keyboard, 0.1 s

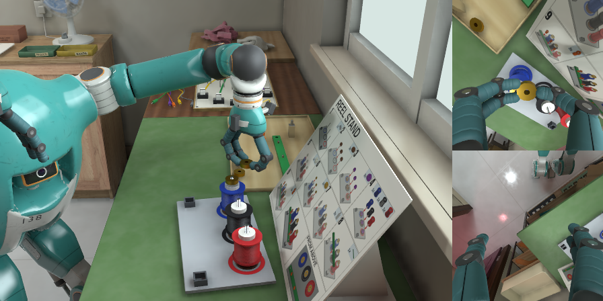R -353 348 617, 0 100 0, 54 0 84, 126, tips 0 -75 146, 12 74 147, -12 74 147. L 38 502 897, 0 100 1, 67 1 -74, 21, tips 0 20 129, 12 -18 130, -12 -18 131. Base. Camera 628, -1 46 89, 100 2 0

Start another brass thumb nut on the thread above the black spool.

L> a3 s18 q4 x15
